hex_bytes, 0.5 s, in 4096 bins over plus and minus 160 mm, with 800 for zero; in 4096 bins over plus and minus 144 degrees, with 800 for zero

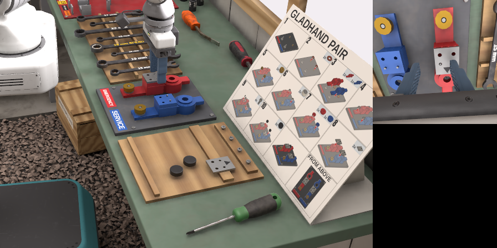R -31 699 1223, 1 100 0, -34 0 94, 48. Base. Camera 775, 3 57 82, 100 -5 0

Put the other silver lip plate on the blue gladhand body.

7482A97D8800800800904800800800
